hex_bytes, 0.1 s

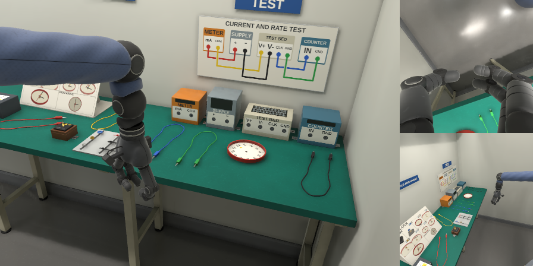R -147 555 689, 1 100 4, -70 -2 72, 26, tips 0 -25 159, 15 24 160, -15 24 160. Base. Camera 660, 2 47 88, 100 -4 0

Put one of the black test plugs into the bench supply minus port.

7F07F07F5800800800D3F800800800800800800800800800800800800
